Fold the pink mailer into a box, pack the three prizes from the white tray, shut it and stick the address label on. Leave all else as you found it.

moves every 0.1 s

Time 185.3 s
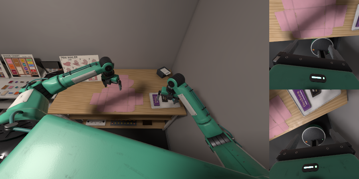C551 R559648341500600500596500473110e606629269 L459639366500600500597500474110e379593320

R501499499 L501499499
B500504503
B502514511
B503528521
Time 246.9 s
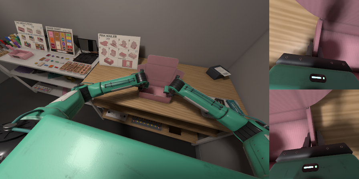C551 R573655364515591539597495475026e628606275 L516656380508591540597503474023e423612333

R502494501501500497507 L503493500504501501516
R500484495497501500500e501490506 L499484495498500502500
R497473490492501503500 L496473490492500502500
R496468488490501504500 L496469487489500501500
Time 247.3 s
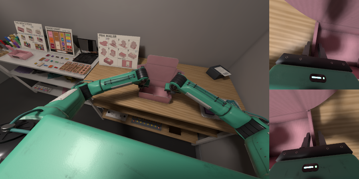C551 R572648361513594531597495474028e629603276 L515648377506594533596503473028e423610334

R496469487489500505500 L496469487488500501503
R496469488488500505500 L496469487487500502500
R500470488487501505530 L495469489486500502500
R522473484487501505500 L489467493485503503500e501474515
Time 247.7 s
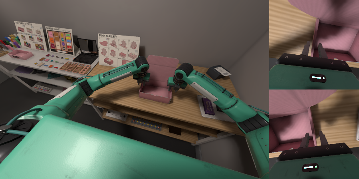C551 R572634356505599514597498474047e629598280 L513634372504599514596500472031e425605337

R547477480488500504536 L483466498485509504500e492457521
R559484478490500503500 L481470504490519503500e484452519
R561492479493500502500 L482477509496527501505e483463511
R562499481496500500500 L482480512499530499500
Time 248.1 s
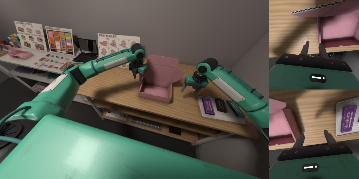C551 R598629347501600501597499475072e641591269 L505622375502600501582499443036e419587344

R561505482498499500500 L483482512500532498500
R561509481e522489465 L484483512501533498500
R563511481500500500503 L484483513502533498505
R563510482500499500500 L485482513502532498500
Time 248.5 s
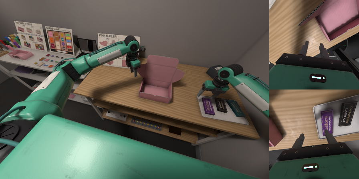C551 R625633339501600499597499476075e651586252 L498614381506600501545498411041e412581345

R559510483 L484482513501533498500
R535506489 L484482512501533498500
R511501496 L484483512501533497505
L484484512501531498500
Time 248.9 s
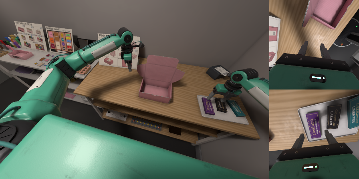C551 R638635336501600499597499477075e654584244 L492607386509600498497498400046e408576344

L485485510501527498500
L491490506501518499500
L495495502501509500500
hold
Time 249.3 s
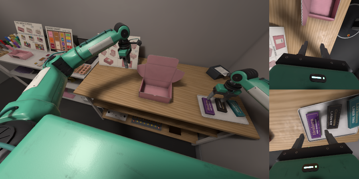C551 R638635336501600499597499476075e654584244 L488603389510599497474500404046e406573344

hold
hold
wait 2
R498499498 L498499498
L498498497
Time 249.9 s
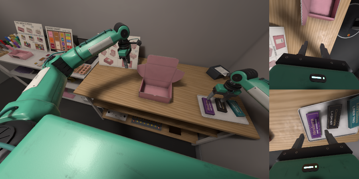C551 R638635335501600499597499476075e654584244 L488603388510599497474500403046e406573344

hold
hold
R499502499500500500493
R500517498
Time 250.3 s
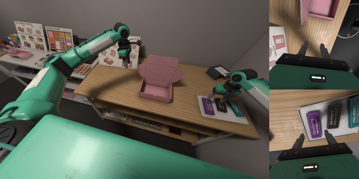C551 R638636335501600499597499476068e654584244 L488603388510599497474500403046e406573344

R501533496501501501493
R501535496
R500528498
R499524499
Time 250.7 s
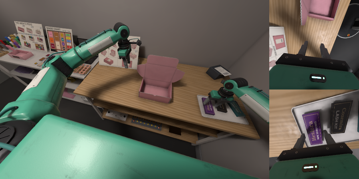C551 R638651335500600500597500476067e653589242 L488603388510599497474500403046e406573344

R499520499
R500512499
hold
hold
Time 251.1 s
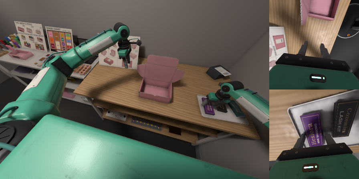C551 R639655334500600500597500476067e652591242 L488603388510599497474500403046e406573344

R499498499500500500481
hold
hold
R499499499
hold
R499499499500500500492
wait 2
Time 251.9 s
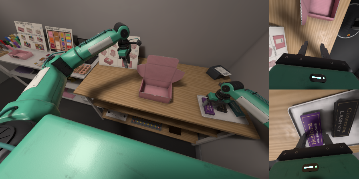C551 R638655334500600500597500476055e652591242 L488603388510599497474500403046e406573344

R499475499e503490502
R499452499e506482502
R498444500e506480504
R492449501e503486508
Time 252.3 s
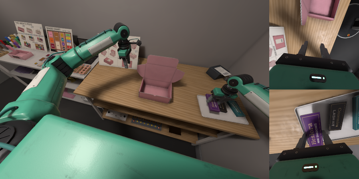C551 R638640334500600500597500476055e655585242 L488603388510599497474500403046e406573344

R482459505
R469472508
R453485512
R442496515
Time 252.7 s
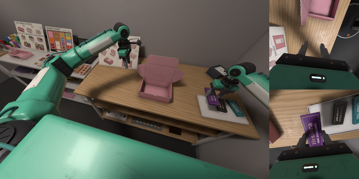C551 R625627338500600500597500475055e653584250 L488603388510599497474500403046e406573344

R436500517
R436501517
R436502517e474511540
R436502517501501500500
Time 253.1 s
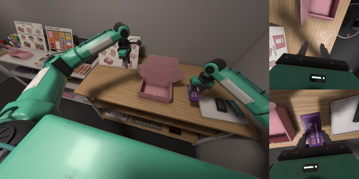C551 R597628346500600500597500475055e643590266 L488603388510599497474500403046e406573344

R436502518
R437503519e464506542
R438503520e465495542
R438502521e461495541
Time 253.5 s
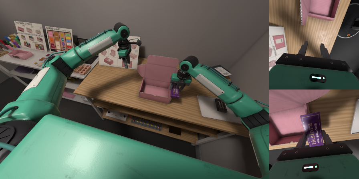C551 R570630355501600500597499474055e628592284 L488603388510599497474500403046e406573344

R438502521e456498539
R438502521
R443502520
R449502517 L500499499
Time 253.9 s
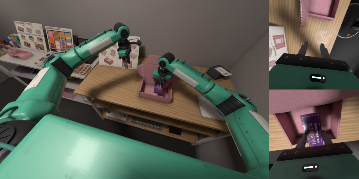C551 R543631364501600500597499475055e608591300 L488603388510599497474500403046e406573344

R466501511
R484499505
R497499501
hold
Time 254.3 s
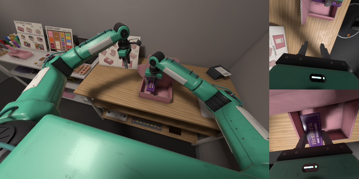C551 R533632368500600500597500475055e600591304 L488603388510599497474500403046e406573344

hold
hold
hold
hold
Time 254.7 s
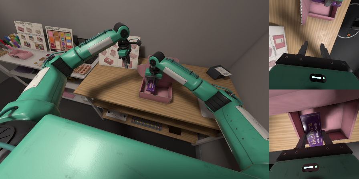C551 R533632368500600500597500475055e600591304 L488603388510599497474500403046e406573344

hold
R502499498
hold
R501498498
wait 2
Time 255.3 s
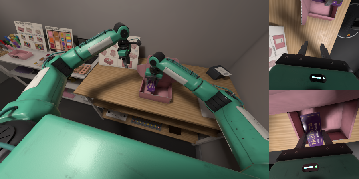C551 R534632368500600500597500475055e600592304 L488603388510599497474500403046e406573344

R501516502
R501534505
R501545503
R501543501500501500500e494515495
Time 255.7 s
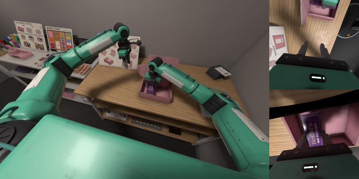C551 R534644369500600500597500475055e598597302 L488603388510599497474500403046e406573344

R501532498
R500517498
R500508498
R500504499
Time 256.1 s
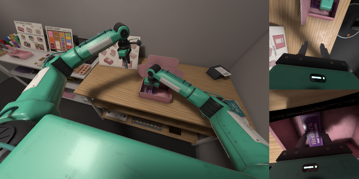C551 R534655369500600500597500474055e597600301 L488603388510599497474500403046e406573344

R501502499
R501500499500500500510
R501499499500500500508
R500495499
